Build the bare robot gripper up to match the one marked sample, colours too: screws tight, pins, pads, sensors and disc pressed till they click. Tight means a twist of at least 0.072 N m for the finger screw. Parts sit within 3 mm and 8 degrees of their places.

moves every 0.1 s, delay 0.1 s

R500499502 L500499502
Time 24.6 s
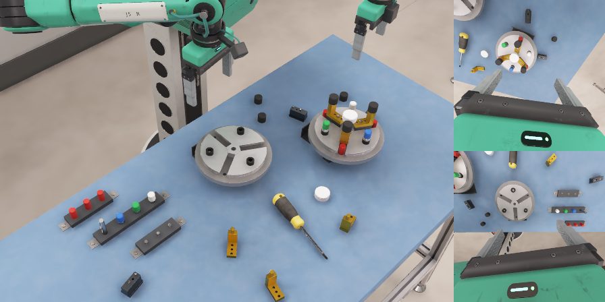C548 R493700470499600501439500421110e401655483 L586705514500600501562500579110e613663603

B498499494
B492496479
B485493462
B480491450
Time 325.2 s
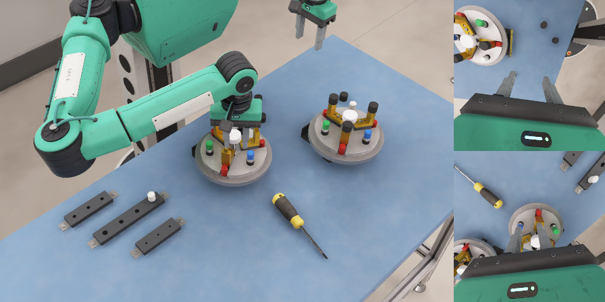C548 R502740461501600500400501506034e415701431 L555723540499600500434500576056e609663616

R446519474
R444523482
R443525490
R444527497
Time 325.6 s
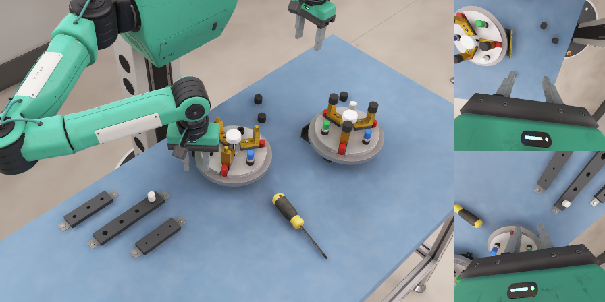C548 R481748453501600501400501506034e393703434 L555723540499600500434500575056e609663616

R449528501
R455529503
R465527503
R476524502
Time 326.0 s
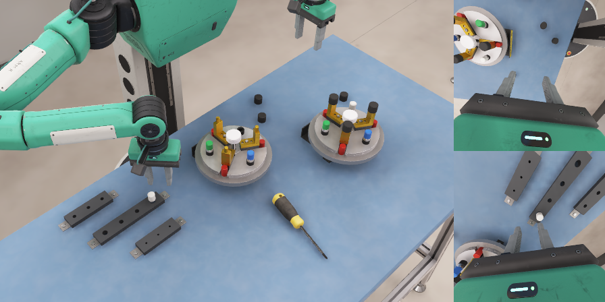C548 R458762453501600501400501506034e365704447 L555722540499600500434500575056e609663616

R487517501
R495511501
R499505501
hold
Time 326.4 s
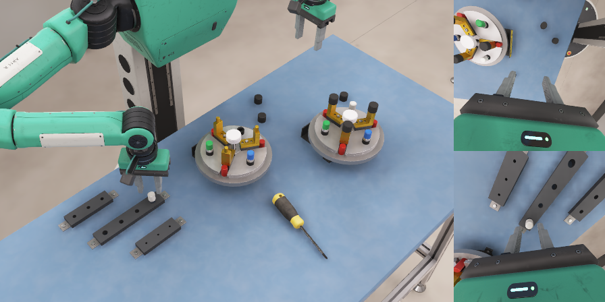C548 R455768453501600501400501506034e362704450 L555723540499600500434500575056e609663616

hold
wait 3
R501499502
hold
hold
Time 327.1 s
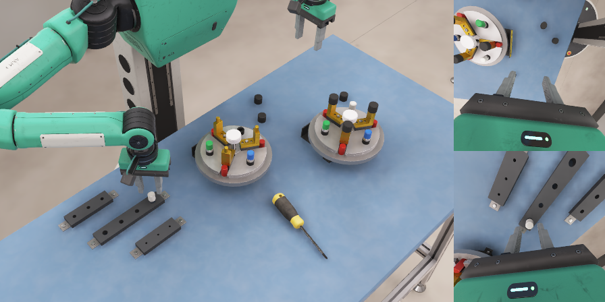C548 R455768454501600501400501506034e362704449 L555723540500600500434500576056e609663616

hold
R499507501
R499514501
R499514501
R499511501
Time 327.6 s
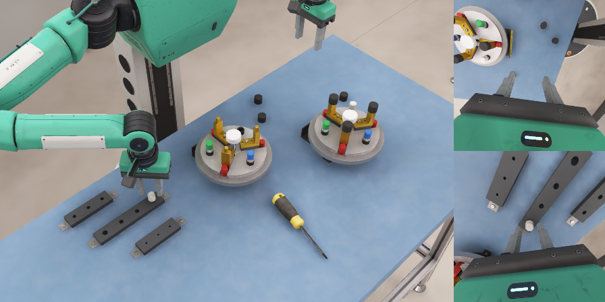C548 R455771454501600501400501506034e362705449 L555723540500600500434500576056e609663616

R499506501
R500502501
hold
R500499500500500501466
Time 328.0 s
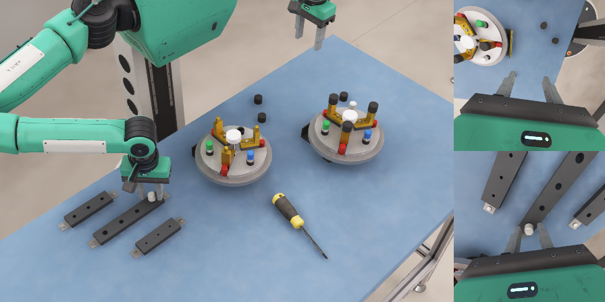C548 R455774454501600501400501506034e363706449 L555723540500600500434500575056e609663616

hold
hold
hold
hold
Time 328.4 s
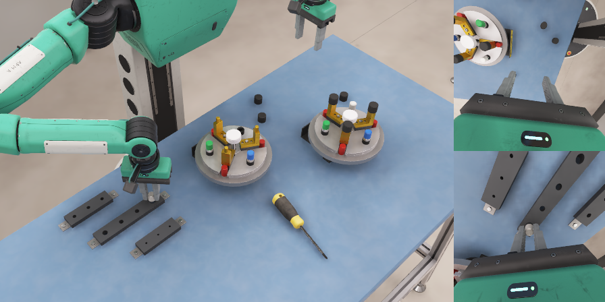C548 R455774453500600501400500506017e363706449 L555723540500600500434500575056e609663616

hold
R500491501
R502482502
R510469506
R521459510e521497485
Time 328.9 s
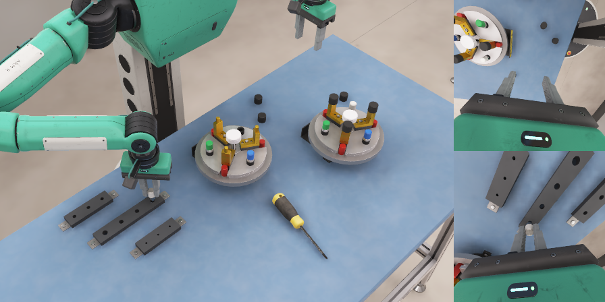C548 R456769454500600501400500506017e363705449 L555723540500600500434500575056e609663616

R534454514500500500500e538495476
R543454517e552495472
R547455520
R549459524
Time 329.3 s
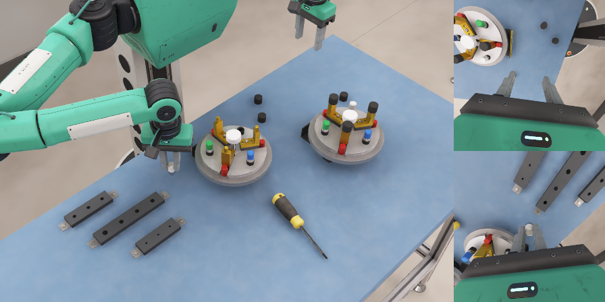C548 R474747461500600501400500506017e384702437 L555722540500600500434500575056e609663616

R550466531
R549472538e574489485
R546484545e574491492
R543496550e573494498
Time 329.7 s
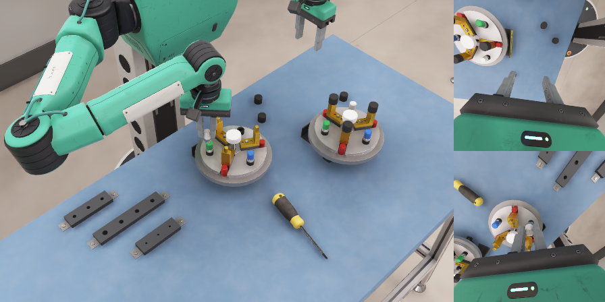C548 R493736473499600500400499506017e408699431 L555723540500600500434500576056e609663616

R537509551e568502504
R531519547
R521526533
R512529520
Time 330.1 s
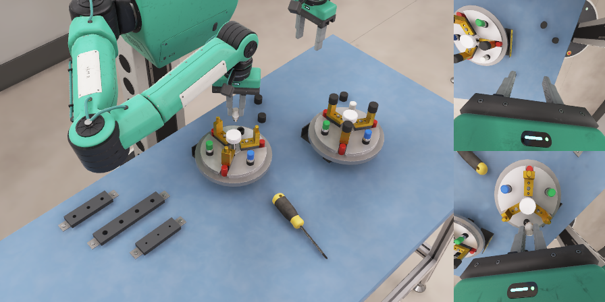C548 R509743495499600500400499506017e442701433 L555723540499600500434500576056e609663616

R504524510
R500515504
R499507501
hold
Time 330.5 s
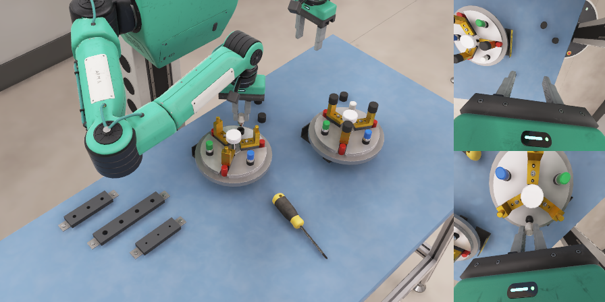C548 R511750498499600501400499506017e444705434 L555723540499600500434500576056e609663616

hold
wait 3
R498499499
hold
R498499500
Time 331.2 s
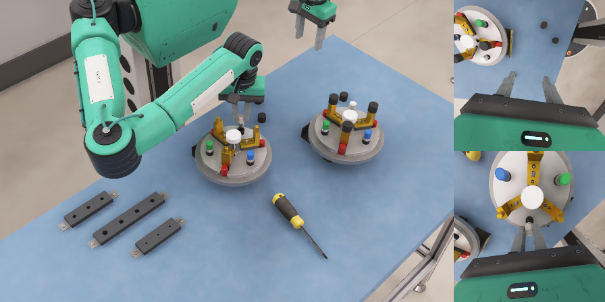C548 R510750497500600501400500506017e444706433 L555723540499600500434500575056e609663616

hold
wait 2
R499501501
R499503501
R499505501
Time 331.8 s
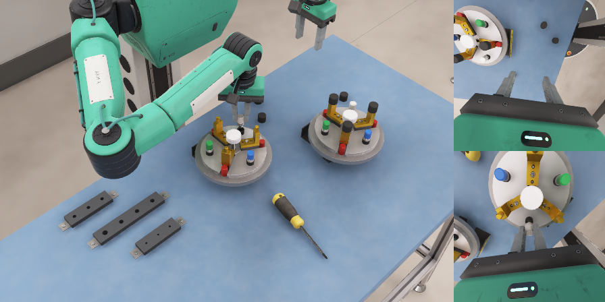C548 R510751497500600501400500506017e444706433 L555723540499600500434500575056e609663616

R499505500499500500500
R499505500
R499505501
R499505501
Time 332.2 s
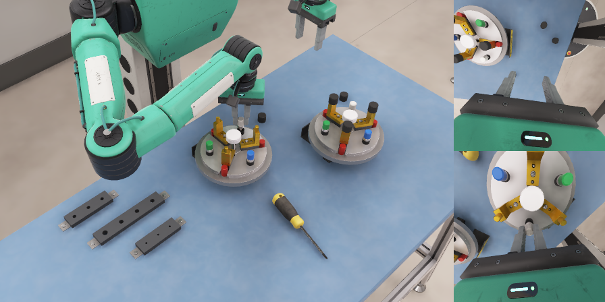C548 R510754497499600500400499506017e444707434 L555723540499600500434500575056e609663616

R499504501
R499504500
R499505500
R499505501
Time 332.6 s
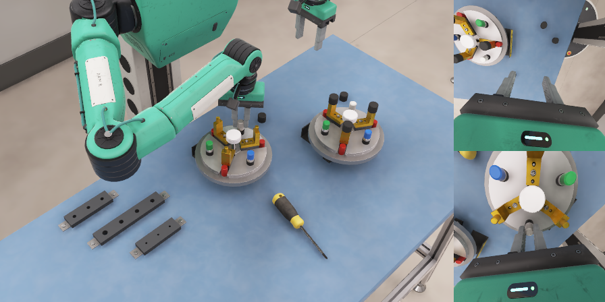C548 R510756497499600500400499506017e444709434 L555723540499600500434500576056e609663616

R499505501
R499507501
R499509501
hold
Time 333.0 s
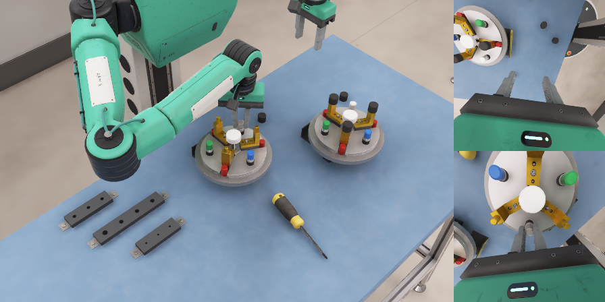C548 R510756497500600500400500506017e444709434 L555723540499600500434500575056e609663616

hold
R499504501 L503504501
R499500501500500500511 L507511502
L514521505
R499498501 L521531507
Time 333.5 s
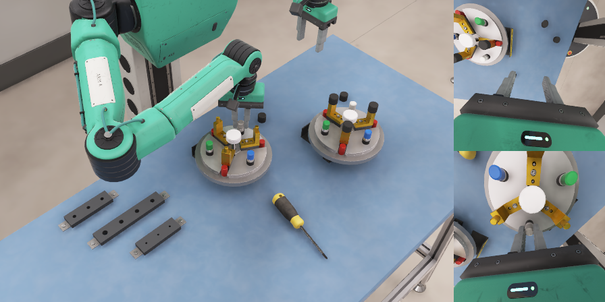C548 R510756497500600500400500506027e444709434 L557726541499600500435500576056e610667619

R499491501 L527540509
R499485502 L532546510500500500488e504527521
R502483511 L534548511e502525522
R505486522 L534547511500500499500e501524520
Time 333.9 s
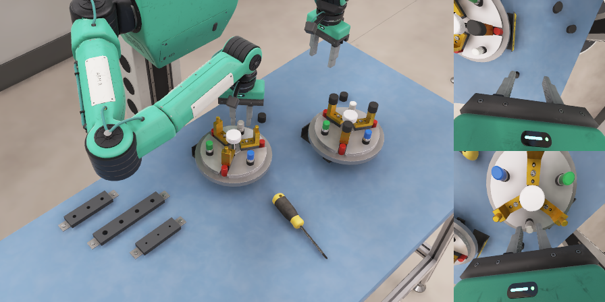C548 R510753498500600500400500506028e444707434 L568742544499600500434499576051e612676626

R510502536 L532544510
R513519548500500500516 L528541508
R515527554 L522534507
R515527556 L516526505
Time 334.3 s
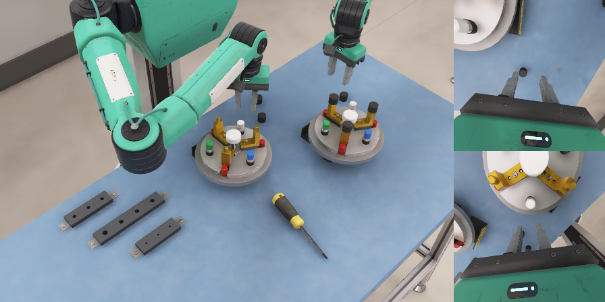C548 R515754512500600499400500507029e460708439 L582762548499600500434499576044e612686634

R513525554 L509517503
R512523551 L504510502
R510520542 L501504501
R508517531 L500500500
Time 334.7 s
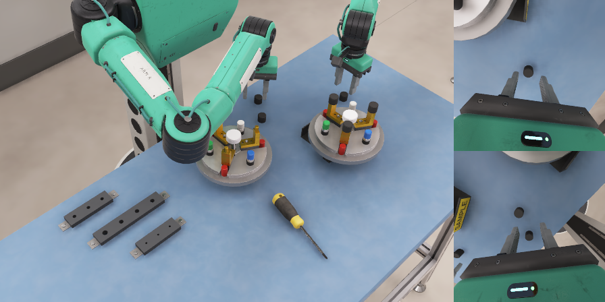C548 R522765536499600499400499507044e481716453 L588771549499600500435500576044e612690636

R505511520
R502507512
R500503506
hold
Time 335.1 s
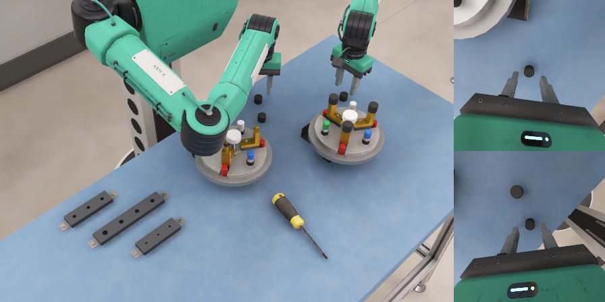C548 R524771546499600499400500507044e489721461 L588771549499600500435500576044e612690636

hold
hold
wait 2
L498499499
hold
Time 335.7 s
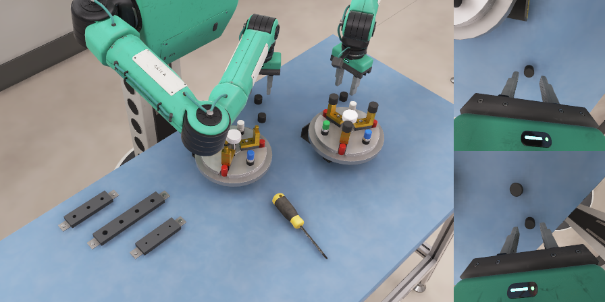C548 R525771546500600499400500506044e489721461 L588771549499600500435500576044e612690635

hold
hold
R498508500
R497516500
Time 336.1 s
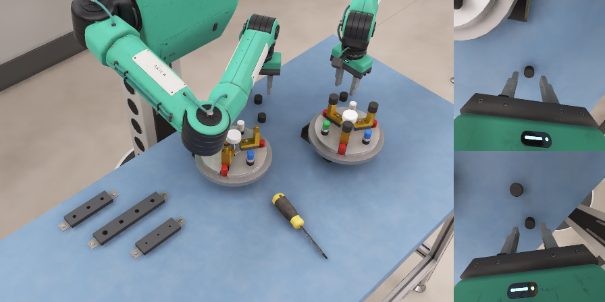C548 R524773546500600499400500507044e489721461 L588771549499600500435500576044e612690635

R497517500
R498514500
R499508500
R499502500
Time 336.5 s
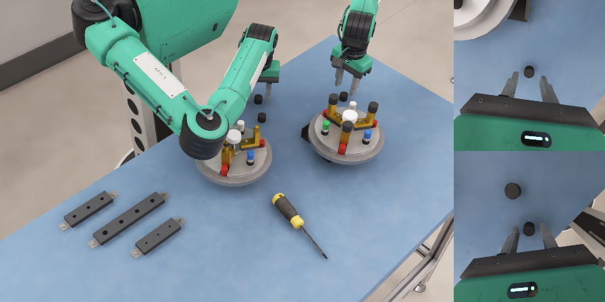C548 R524779546500600499400500507044e488724461 L588771549499600500435500576044e612690635

hold
R499499500500500500460
R499499500500500500460
R499499500500500499464
hold
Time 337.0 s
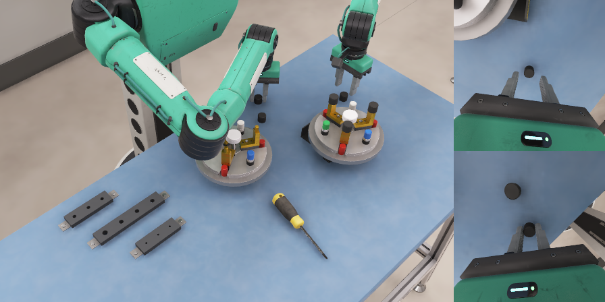C548 R524779546500600499400500507022e488724461 L588771549499600500435500576044e612690635

hold
hold
R499493500
R499484498
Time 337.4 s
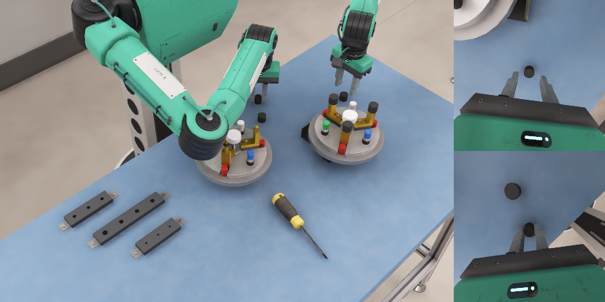C548 R524778546500600499400500507021e488724461 L588771549499600500435500576044e612690635

R498473489
R496466477
R495464461501500501500 L498498500
R495466450
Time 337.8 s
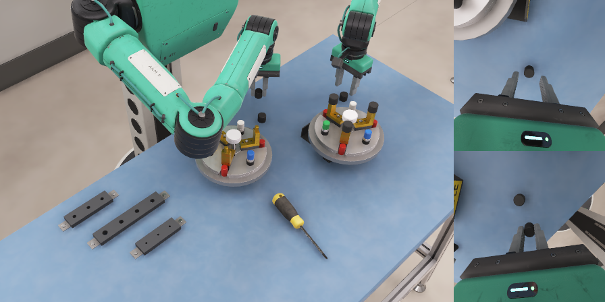C548 R523765536500600500400500506021e482716453 L588771549499600500435500576044e612690635

R495468445
R495468444
R495467445
R495467446
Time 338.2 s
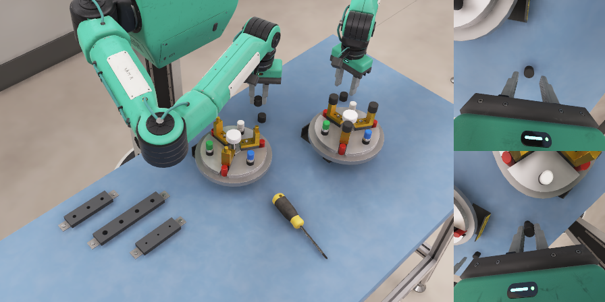C548 R522752515500600501400500506021e468708443 L588771549499600500435500576044e612690635

R495468449
R495471452
R495480459
R496489467
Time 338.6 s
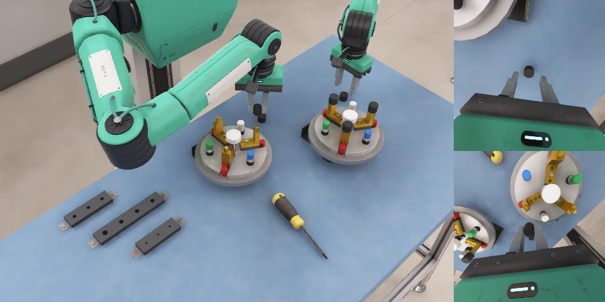C548 R520739491500600501400500506021e448700434 L588771549499600500435500576044e612690636

R498499480
R499506491
hold
R499501500
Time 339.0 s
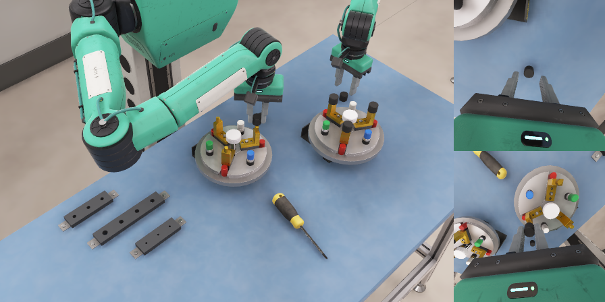C548 R520740485500600501400500506021e445700433 L588771549499600500434500576044e612690636

hold
hold
R498500500
R498502501
R499504501
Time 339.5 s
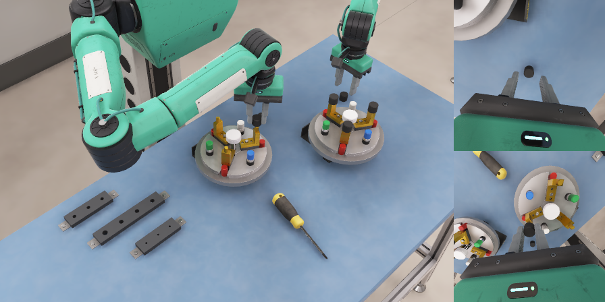C548 R520740485500600500400500506022e444701433 L588771549499600500435500576044e612690636

R499505501
R499505500
R498505500
R498504500
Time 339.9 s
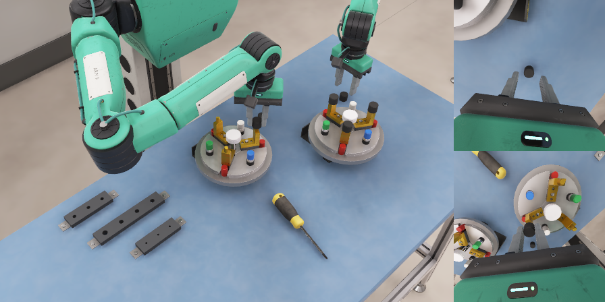C548 R520743486500600500400500506023e444702433 L588771549499600500435500576044e612690636

R498504501
R498506501
R498506500
R498505500
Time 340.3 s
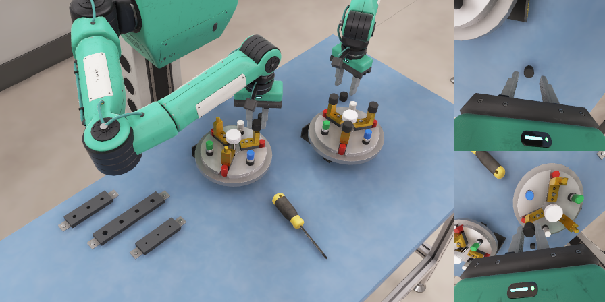C548 R520745486500600500400500506023e444703433 L588771549499600500435500576044e612690636

R498505500
R499504500
R498505500
R498507500
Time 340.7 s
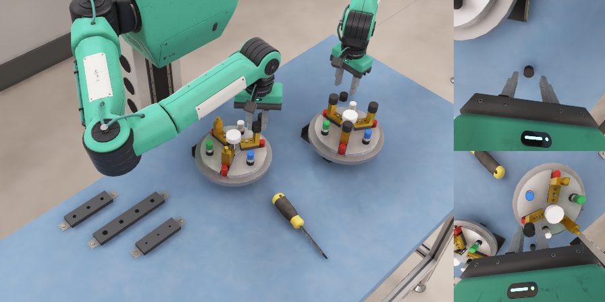C548 R520746486500600500400500506023e444704433 L588771549499600500435500576044e612690636

R498509500
R498510500
hold
hold
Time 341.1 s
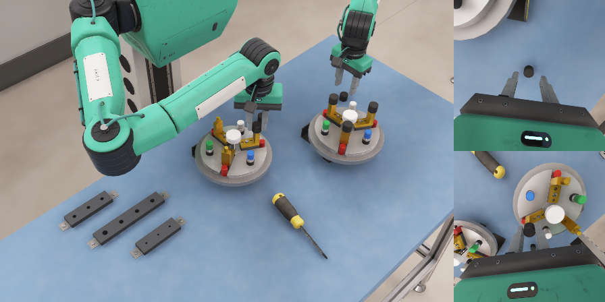C548 R520747486500600500400500506023e444704433 L588771549499600500435500576044e612690635

hold
R498504500
R498500500500500500510
R498500500500500500509
hold
R499498501
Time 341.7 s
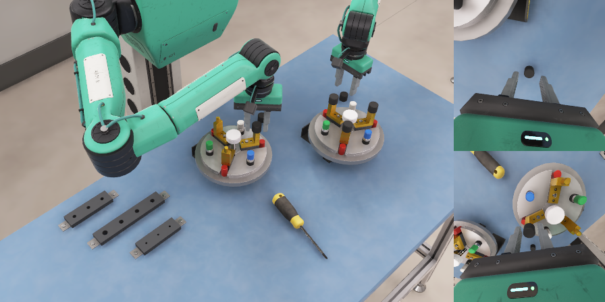C548 R520747485500600500400500506032e444704433 L588771549499600500435500576044e612690636

R499497501
R499492500
R499485502
R500481509
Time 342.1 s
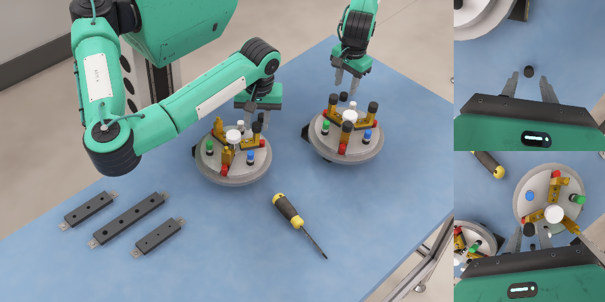C548 R520745486500600500400500506032e444704433 L588771549499600500435500576044e612690636

R502484519
R504501534
R506520546500500500512
R507534550
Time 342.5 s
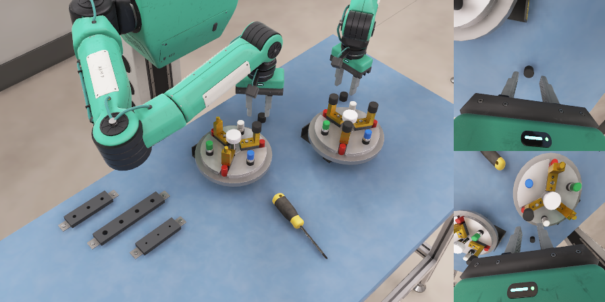C548 R522742497500600500400500506033e455703437 L588771549499600500435500576044e612690636

R506541549
R505542543
R504541538
R503535531
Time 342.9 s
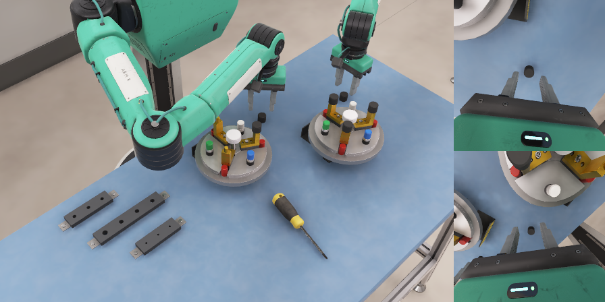C548 R525758515500600500400500506044e467711443 L588771549499600500434500576044e612690636

R502526524
R501517517
R500510510
R499504505
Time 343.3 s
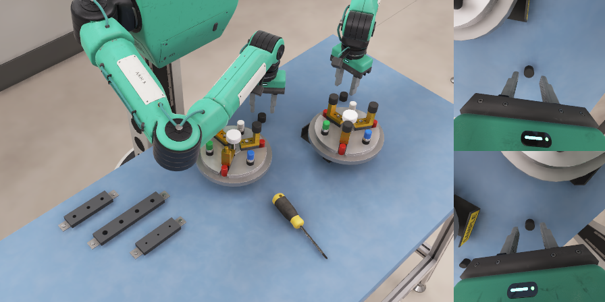C548 R526770526500600500400500506044e475719449 L588771549499600500435500576044e612690635

hold
R499499500
hold
R499501500
R498508500
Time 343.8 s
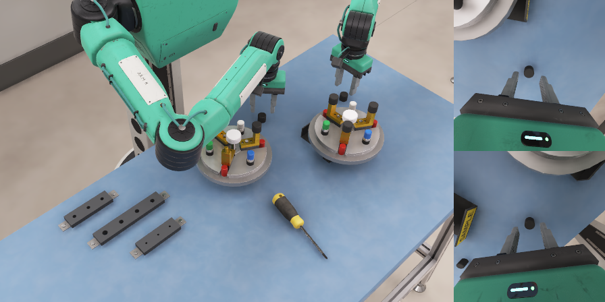C548 R526772527500600500400500506044e475720450 L588771549499600500435500576044e612690635

R498515501
R498517500
R499514500
R499508500
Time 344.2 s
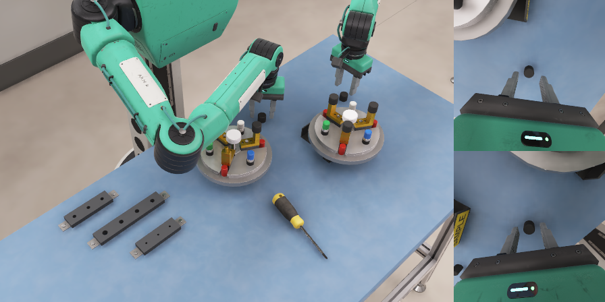C548 R526778527500600500400500506044e474723450 L588771549499600500435500576044e612690635

hold
hold
R499499500499500500460
R499499500500500500460
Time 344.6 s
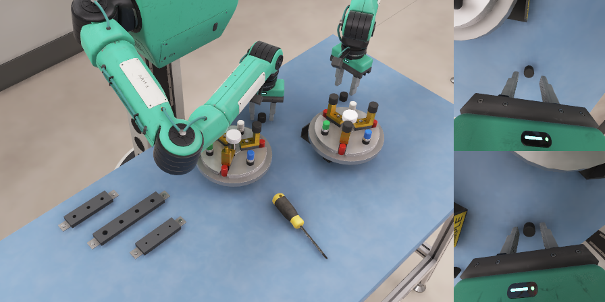C548 R526779527500600500400500506043e474724450 L588771549499600500435500576044e612690635

R499499500500500500460
R498499500500500500477
hold
hold
R499493500
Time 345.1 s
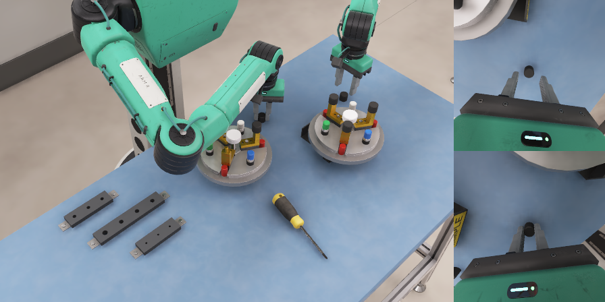C548 R526779527500600500400500506021e474724450 L588771549499600500435500576044e612690635

R499485499
R496473493
R493463486
R488457476
